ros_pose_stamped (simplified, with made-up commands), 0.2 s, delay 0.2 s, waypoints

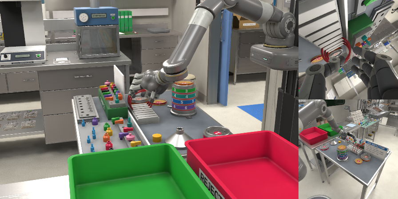R 751 82 124, 37 -77 -52, 83 3 55, 18, tips 0 -21 175, 30 21 177, 0 20 177, -30 20 177. Base. Camera 962 1497 539, -17 -94 -30, -98 18 -1
pose: {position: {x: 0.7513, y: 0.0820, z: 0.1238}, orientation: {x: 0.688, y: 0.534, z: -0.102, w: 0.481}}
gripper: {position: 0.0178}
thumb: {thumb_x: 0.0000, thumb_y: -0.0212, thumb_z: 0.1746}
index: {index_x: 0.0303, index_y: 0.0208, index_z: 0.1774}
middle: {middle_x: 0.0000, middle_y: 0.0200, middle_z: 0.1774}
ring: {ring_x: -0.0303, ring_y: 0.0201, ring_z: 0.1773}
base: {forward: 0.0000, left: 0.0000, turn_left: 0.000}

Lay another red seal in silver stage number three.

pose: {position: {x: 0.7651, y: 0.0737, z: 0.1085}, orientation: {x: 0.678, y: 0.527, z: -0.105, w: 0.502}}
gripper: {position: 0.0218}
thumb: {thumb_x: 0.0000, thumb_y: -0.0239, thumb_z: 0.1762}
index: {index_x: 0.0303, index_y: 0.0217, index_z: 0.1784}
middle: {middle_x: 0.0000, middle_y: 0.0208, middle_z: 0.1779}
ring: {ring_x: -0.0303, ring_y: 0.0214, ring_z: 0.1786}
base: {forward: 0.0000, left: 0.0000, turn_left: 0.001}
